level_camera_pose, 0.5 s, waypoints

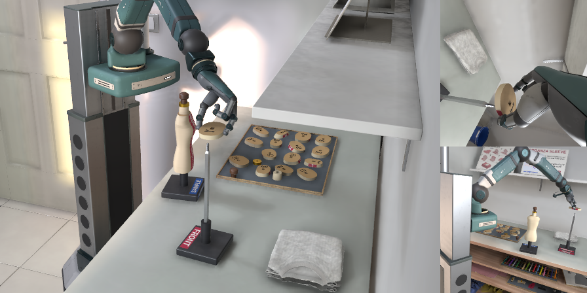R 1 507 1209, -24 80 -56, 91 -3 -42, 39, tips 14 8 124, 15 80 126, 7 44 66. Base. Camera 861, 1 42 91, 100 -3 0
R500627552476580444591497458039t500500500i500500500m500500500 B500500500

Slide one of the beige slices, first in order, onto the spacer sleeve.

R498675551476580445590497456024t501505500i500495500
